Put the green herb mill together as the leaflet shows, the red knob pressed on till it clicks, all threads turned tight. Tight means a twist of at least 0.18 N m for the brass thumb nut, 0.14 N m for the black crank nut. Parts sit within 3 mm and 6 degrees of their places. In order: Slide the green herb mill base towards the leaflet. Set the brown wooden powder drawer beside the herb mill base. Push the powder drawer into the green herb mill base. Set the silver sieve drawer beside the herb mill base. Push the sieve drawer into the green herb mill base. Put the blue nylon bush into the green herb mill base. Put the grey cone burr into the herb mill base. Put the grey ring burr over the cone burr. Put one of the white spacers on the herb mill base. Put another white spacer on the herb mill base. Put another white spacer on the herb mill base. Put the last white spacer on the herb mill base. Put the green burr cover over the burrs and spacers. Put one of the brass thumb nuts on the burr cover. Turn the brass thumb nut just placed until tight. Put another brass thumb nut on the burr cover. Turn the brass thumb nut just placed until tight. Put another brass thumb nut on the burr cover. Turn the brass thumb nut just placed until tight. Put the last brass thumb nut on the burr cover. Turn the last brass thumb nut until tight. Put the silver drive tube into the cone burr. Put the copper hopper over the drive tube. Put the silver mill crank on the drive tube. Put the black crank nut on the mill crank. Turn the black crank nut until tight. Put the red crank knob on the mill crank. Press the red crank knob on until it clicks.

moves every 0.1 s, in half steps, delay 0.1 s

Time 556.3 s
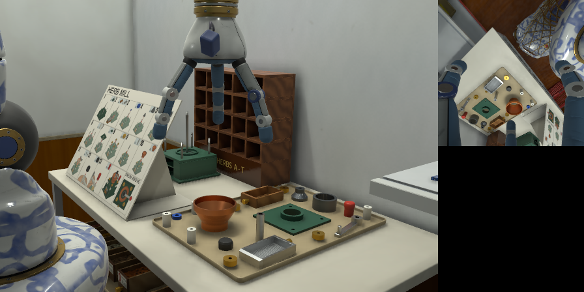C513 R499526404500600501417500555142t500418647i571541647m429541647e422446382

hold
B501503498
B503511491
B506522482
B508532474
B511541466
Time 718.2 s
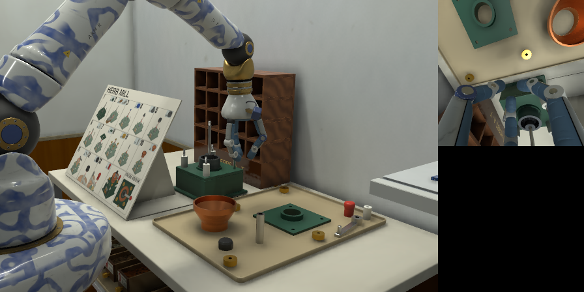C513 R518564507508600504402507520023t500481646i517510646m483510646e461469451

R625510459511538489500
R627510459511538489500
R627510459511536489500e550550499
R624512461513536489500
R626510461516536488500
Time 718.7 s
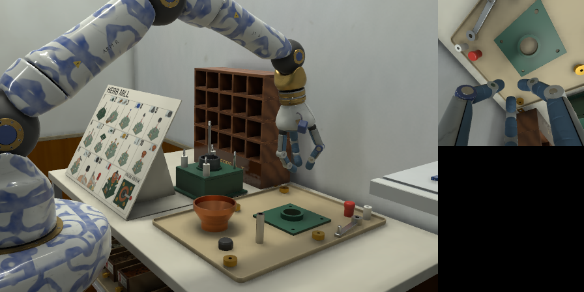C513 R552566497519598508415512552025t500480647i518510647m482510647e474480450

R622510462515536490500
R611510465513532491500
R588512474512526493500
R563516482510518494500
R538516489505510495500
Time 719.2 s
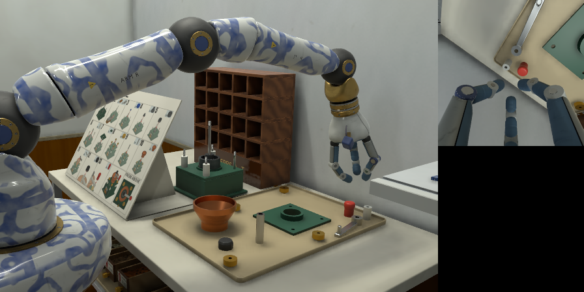C513 R581569488528595513435509575025t500480647i518510647m482510647e489501447

R516516496
R504510501
hold
hold
hold
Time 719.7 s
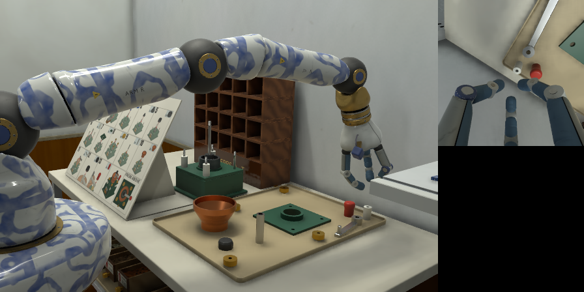C513 R586572486531594514438509578025t500480647i518510647m482510647e492508446

R502526501501498498500
R501552502499496498500
R501562502498496499500
R499554502
R500544500501498498500
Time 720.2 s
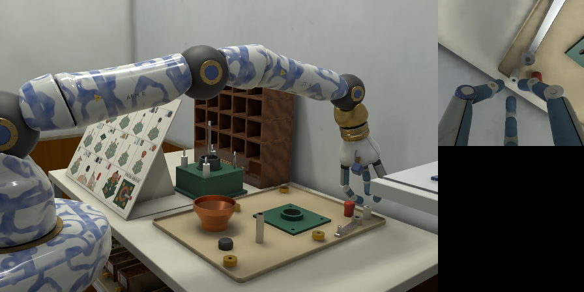C513 R586582487531594514437510577025t500480647i518510647m482510647e493511446

R500538500
R500522500
hold
R500500500
hold
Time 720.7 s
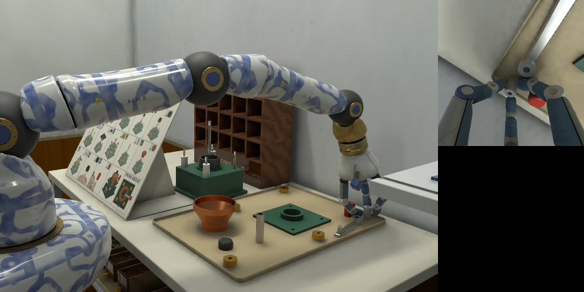C513 R586588487532594514436510576025t500480647i518510647m482510647e493513446

hold
Rt500503500i497499500m503498500
Rt500505500i496498500m505497500
Rt500505500i496497500
Rt500505498i494496497m506496497
Rt500514493i482490490m517490490
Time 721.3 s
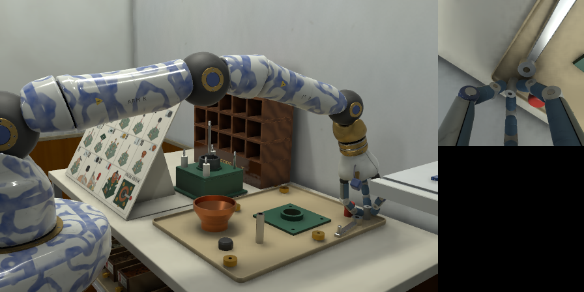C513 R586589487532594514436510576017t500484647i515509647m486508647e493514446

Rt500516491i480488487m519489487
R500496500t500513493i483490489m516491490
R500480500i485490490m514492491
R501466498i485489491m514492492
R501460498i485489490
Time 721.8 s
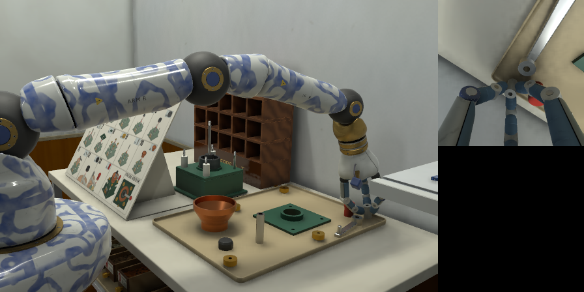C513 R586587487532594514436510576012t500485646i512508646m489506645e493513446

R498468499
R498478499
R500486500
hold
R500498500
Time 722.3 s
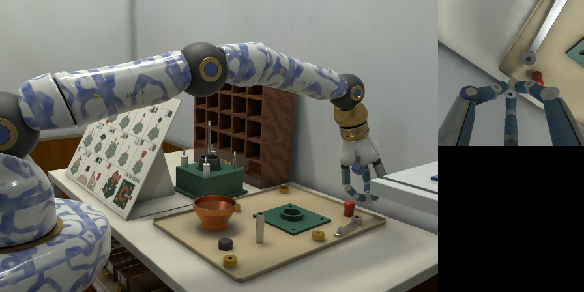C513 R586580487532594514436510576012t500485646i513508646m489506645e492509446

Ri486488491
hold
R498498501
R482484512498496501500
R461468523497490503500i485489490m513492492
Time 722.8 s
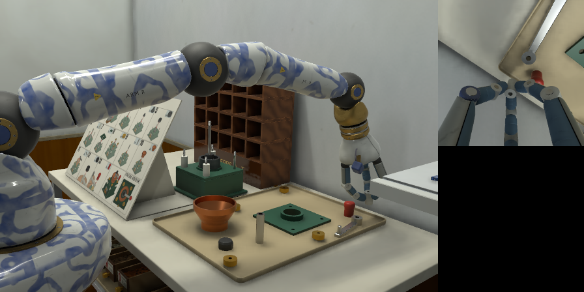C513 R586579487531594514436510576012t500485646i513507646m489506645e492509446

R429462539495484505500
R405464553493478504500
R392466564492474506500t500515492i482487488m516490490
R387466567492472506500t500517490i479486485m518489487
R387468565492472506500t500518490m519488487
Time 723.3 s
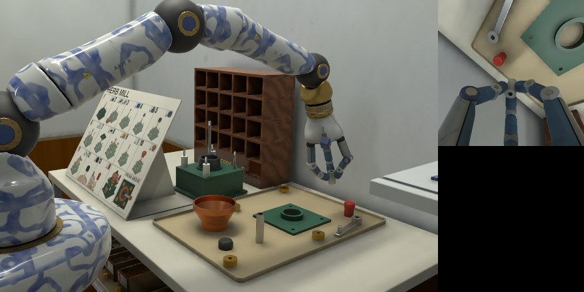C513 R564570499526596514423512563012t500486646i513507646m489506645e482491450

R387466565492472506500e441450526
R389466568494472509500t500519489i478484483m520488486
R389468568494472509500
R387468565494472507500
R389468566494472507500t500520489i477484483m521488486
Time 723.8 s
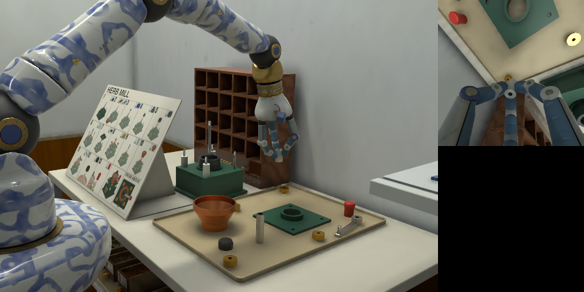C513 R535562516518598514409511541011t500486646i513507645m489506645e467477456

R397470561494474507500
R413476553497478505500
R436490537498484506500
R463506521499490504500
R485516508
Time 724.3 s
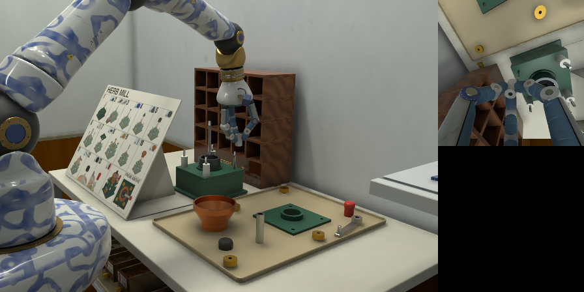C513 R512557529511599513403508523011t500486646i513507645m489506645e458472459

R495514503t500519489m520488486
hold
hold
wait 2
R500500500
R499502502499500502500
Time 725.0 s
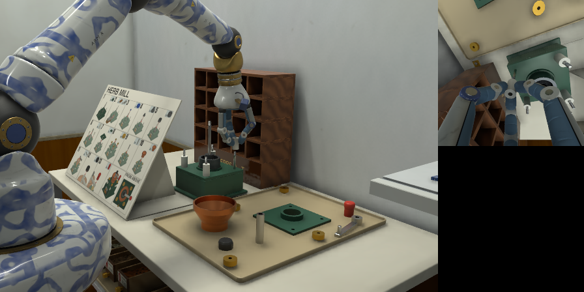C513 R511559530510599513403508521011t500486646i513507645m489506645e458473460

R499506502497500503500
R500510500
R500512500
R500510500
R500510500
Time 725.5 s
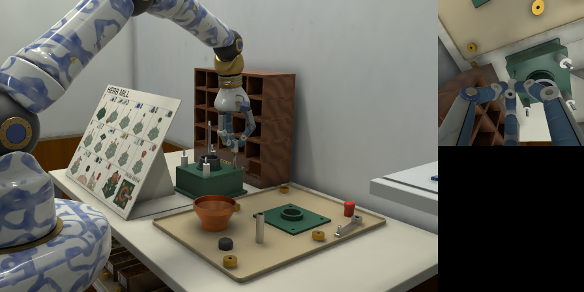C513 R511561530509599512403506521011t500486646i513507645m489506645e458474461

R500512500
R500512500
R500512500
R500508500
Rt500520488m519487487
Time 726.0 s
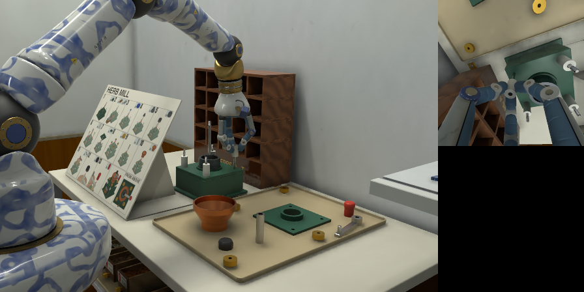C513 R511564530509599512403506521011t500486646i513507645m489506645e459475461

hold
hold
R500518500
R500536500
R500542500
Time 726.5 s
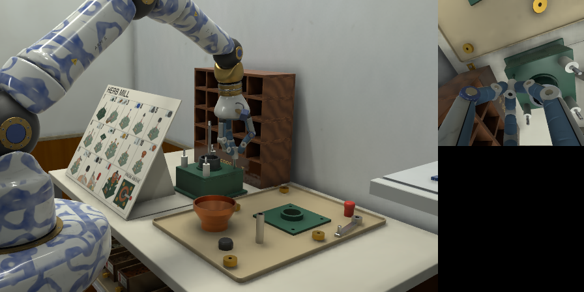C513 R511567530509599512403506521011t500486645i512507645m488506645e459476462

R500534500
R500518500
hold
hold
Rt500515492i483487488m516491491
R500498500t500505498i494495497m506497498
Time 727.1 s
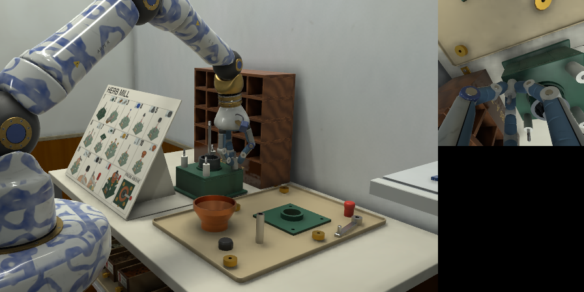C513 R511573531509599512403506521011t500486645i512507645m488506645e461478463

Rt500499500i501500500m499500500
R500492500t500499500i501501500m499500500
R500470500t500499499i501501499m499501499
R501444496t500498499i501501499m498501499
R514426479t500495500i505502500m494503500
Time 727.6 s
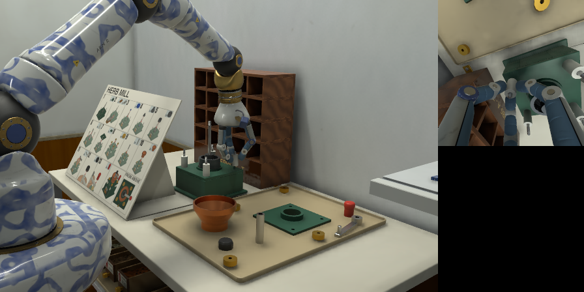C513 R511569531509599512403506521017t500483646i515509646m487507645e460477463

R530430456497500503500t500488501i510505501m489507501
R550468430495502505500t500484501i514508501m485509501e514488473
R561510413492502506500t500485501i514508501m486509501
R567536406492502506500
R567542404492502506500
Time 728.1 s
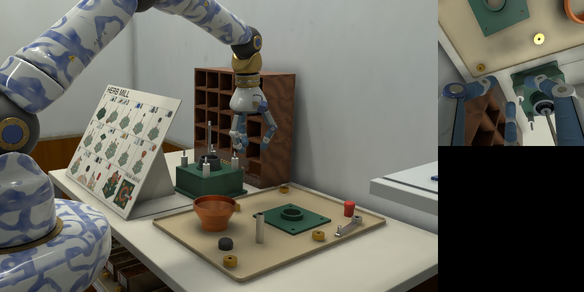C513 R522561515506600508403504522053t500465647i530517647m470517646e462473456

R567542406492502506500
R564542407493502504500
R557536418493502504500
R548530430
R534522449495500503500
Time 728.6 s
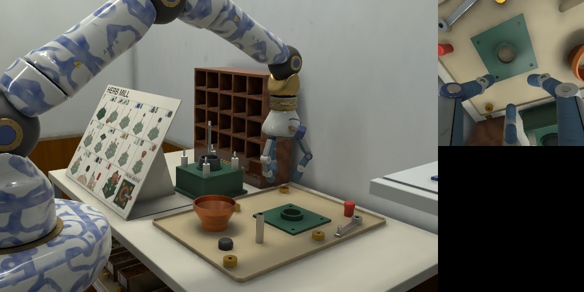C513 R538571492501600502403501524059t500463647i533519647m468519647e474478448

R523514467
R513508481
R507506489
R503502495
hold
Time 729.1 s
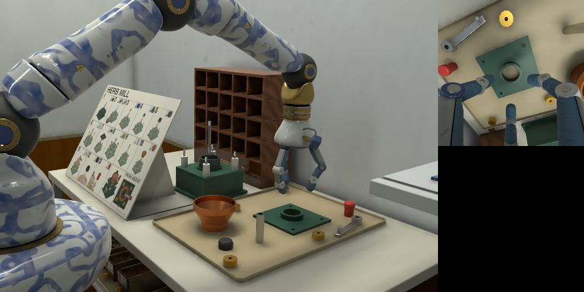C513 R543574485500600500403500524059t500463647i533519647m468519647e478481446

hold
hold
R500522500
R500544500
R500558500
R500560500
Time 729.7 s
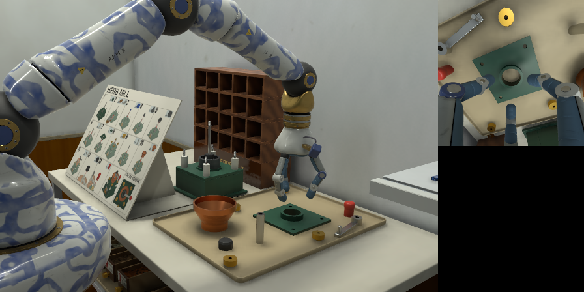C513 R543580485500600500403500524059t500463647i533519647m468519647e479483446

R499552498
R499540498
R500520500500500500500
hold
hold
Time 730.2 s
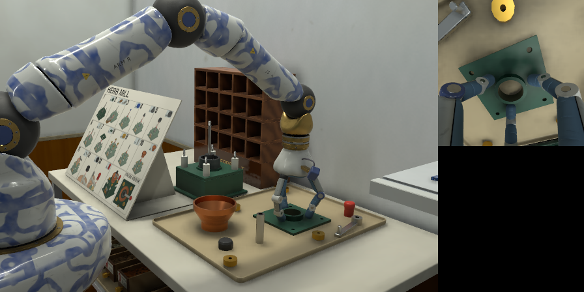C513 R543590485500600500403500524059t500463647i533519647m468519647e482488447

R500500500
Rt500504500i497499500m502499500
Rt500506500i495497500m504497500
hold
Rt500501500i499499500m501499500
Rt500512496i486492495m514492495
Rt500522491i474485487m526486488
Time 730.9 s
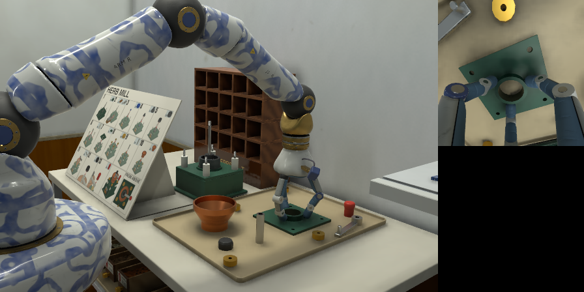C513 R543590485500600500403500524050t500467647i529517647m471516647e482488447

R500494500t500523490i473484486m526485487
R498468501t500518493i478487490m521488491e489484503
R495438505t500515495i482489492m517490493
R477414523t500513496i484490493m515491494
R458402542t500512496i485490494m514492494
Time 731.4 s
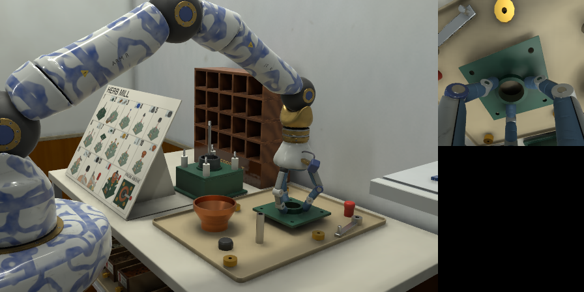C513 R542585485500600500403500524045t500470646i526516646m474515646e480485448

R443398557t500511496i487491495m513493495
R438398560i488492495m512494495
R438400562t500510497m511494496
R436402562
R433404565
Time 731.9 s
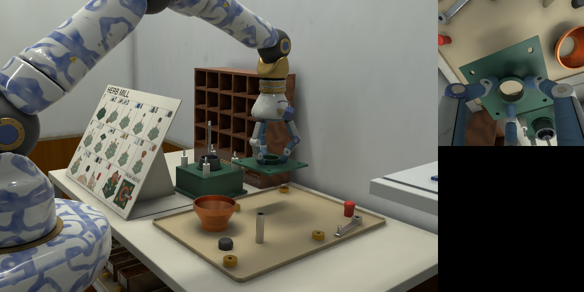C513 R529559499501600500403501524045t500470646i527516646m473515646e468473449

R432412569
R424432577500498500500i489493496
R415456585m510494496
R410478588t500509497
R413496586
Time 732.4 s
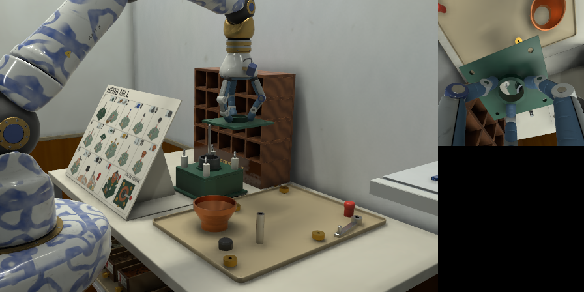C513 R509540518501600500403501523045t500469646i527516646m473515646e457469455

R432524567
R458550542e484516529
R481570518
R493576504
R501568498t500510497i489492496m511494496
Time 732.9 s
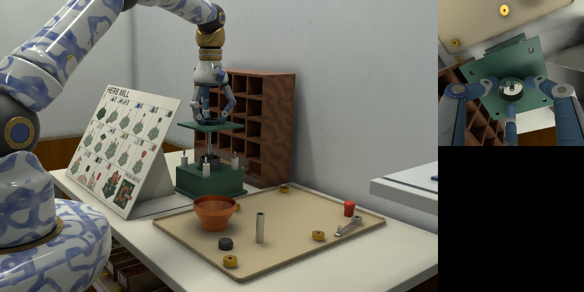C513 R494548532500600500403500523046t500469646i527516646m473515646e452473464

R502548499
R500528500
R500514500
R501504498
hold
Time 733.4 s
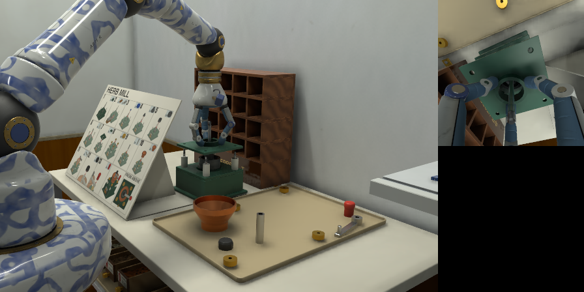C513 R494560532500600500403500523046t500469646i527516646m473515646e454475465

hold
hold
R500498500500498500500
R498500499
R499504498500496500500
R498508499
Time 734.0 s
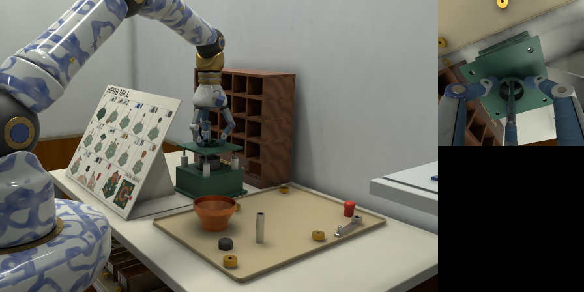C513 R494561532500600500402500522046t500469646i527516646m473515646e454475465

R500510500
R500510500
R501508498
R499508498
R498510499
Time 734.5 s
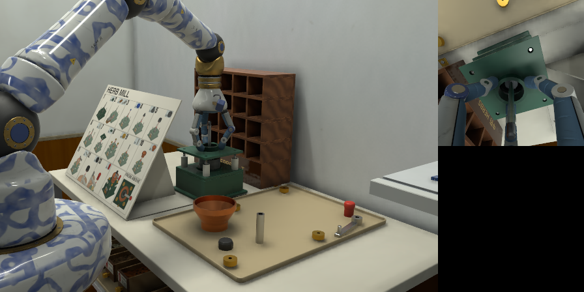C513 R494564532500600500402500521046t500469646i527516646m473515646e454476465

R500510500
R500510500
R500510500
R500508500
hold
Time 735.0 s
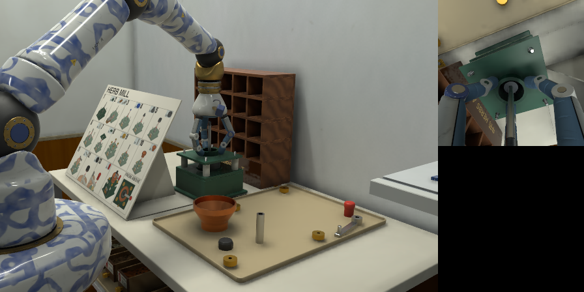C513 R494567532500600500402500521046t500469646i527516646m473515646e455477466

hold
Rt500506498i493495498m507496498
Rt500501500i498499500m502499500
Rt500499500i501500500m499500500
R500494500t500499500i501501500m499501500
R500470500t500498500i502501500m498501500
R500438500t500498500i502501500m498501500
R501408498t500495500i504502500m497502500
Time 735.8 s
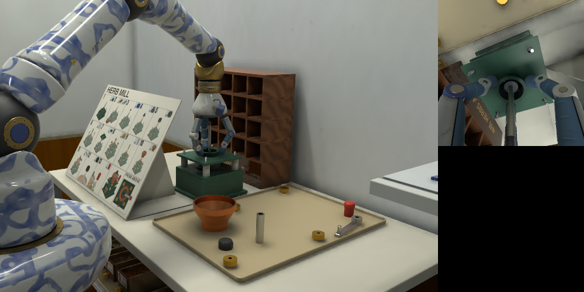C513 R494565532500600500402500521050t500467647i529517646m471516646e454476466

R501398498m497502500
R501428498
R500472500
Rm499501500
hold
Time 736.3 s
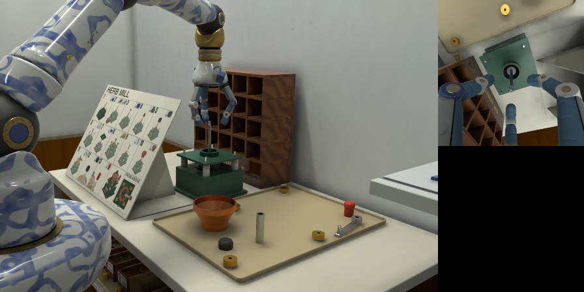C513 R494546532500600500402500521059t500462647i532519647m468518646e453472463

R501494498t500503500i498499500m502499500
R503470495t500509500i493496500m507496500
R512450485500498500500t500512500i490494500m510494500
R535464454500496500500t500502500i499499500m501499500
R562494423500494500500t500511496i485492494m514492495
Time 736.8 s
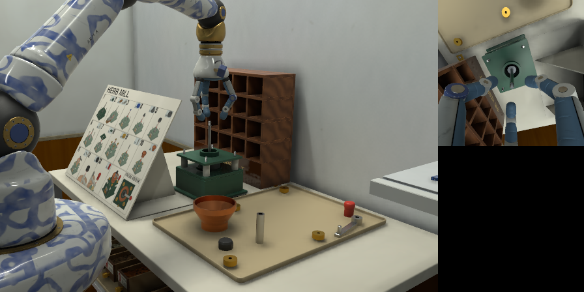C513 R495541531500600500402500520045t500470647i527516647m473516646e453471461

R575526404t500503500i498499500m501499500
R578544403499496502500i498499501m502499501e523488461
R575552404499496502500t500508497i490494496m511494496
R575554404500496500500t500524488i471483482m529483482
R576554402500496500500t500498501i503501501m498501501
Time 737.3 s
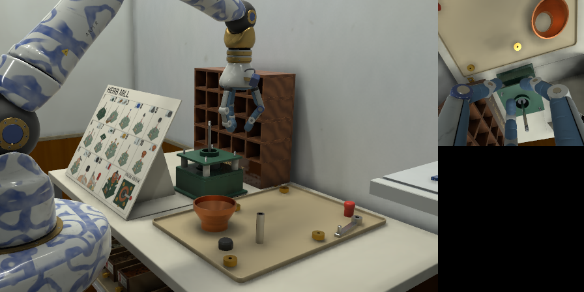C513 R513547508499600500401499516028t500477645i519511645m481511645e458467451

R578552403498496499500
R577552405499496498500t500486506
R575554404501496498500
R576554402500496500500i502502501m497502501
R575552404500496500500
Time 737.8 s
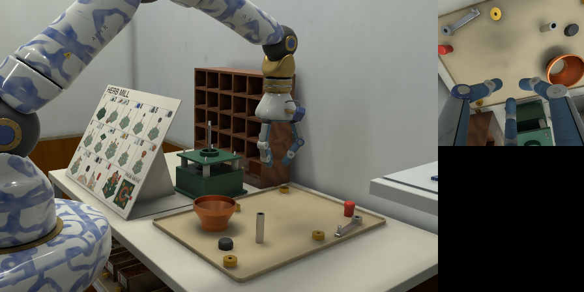C513 R534562483500600500401500512032t500476646i521511646m480511646e469470442

R568548415500496500500
R561542425499496498500
R547532442
R531520461
R518510478
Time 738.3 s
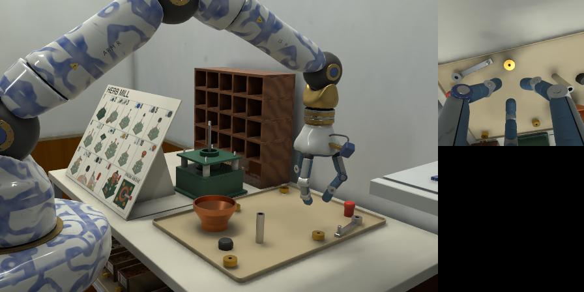C513 R551574462500600500400500509034t500475647i522512646m478512646e481479434

R510506486500500500500
R503504495
hold
hold
hold
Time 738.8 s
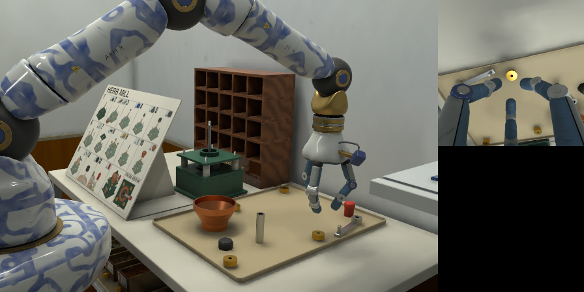C513 R553575459500600500400500509034t500475647i522512646m478512646e483481433

R498522501
R496544501e508514510
R498558501e511520513
R498558501
R498552499
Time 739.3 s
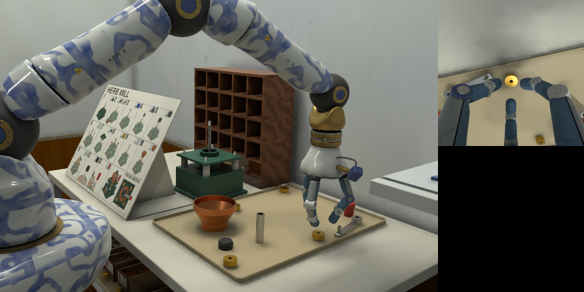C513 R553584459500600500400500509034t500475647i522512646m478512646e485484434

R498540499
R500522500
hold
R500500500
hold
Rt500503500i498499500m502499500
